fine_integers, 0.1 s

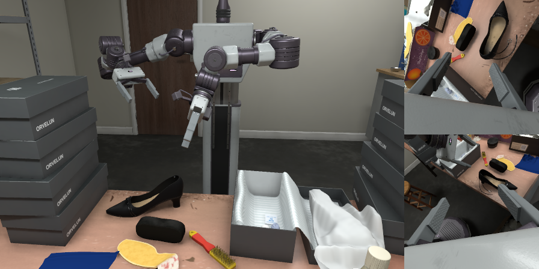R 403 -288 1061, 57 60 -56, 74 -67 2, 104. L 594 -103 964, 61 -25 -75, -79 -20 -58, 79. Camera 1405 10 1298, -93 -7 -35, -8 100 0
40334,-28817,106106,-22799,-10184,-12184,10399,59350,-10338,96449,-20388,18224,-9835,7900

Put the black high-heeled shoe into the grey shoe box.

40330,-28811,106109,-22792,-10200,-12197,10400,58328,-13687,92469,-18750,19479,-8850,7900
